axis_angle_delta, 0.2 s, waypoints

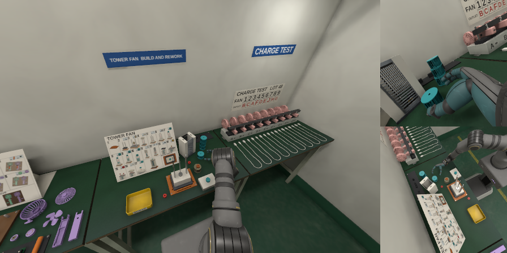R 553 -210 47, 64 71 -29, 74 -67 1, 64, tips 13 1 105, 20 77 105, 5 77 105. Base. Camera 21 127 776, 75 -29 -60, -36 -93 0

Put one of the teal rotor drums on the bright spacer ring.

position: 0.5 -0.9 -1.3; rotation: 0.28 0.04 -0.96 3.1; gripper: 6.4; thumb: 0.0 -0.1 0.0; index: 0.0 0.0 0.0; middle: 0.0 0.1 0.0
base: 0.0 0.0 0.0
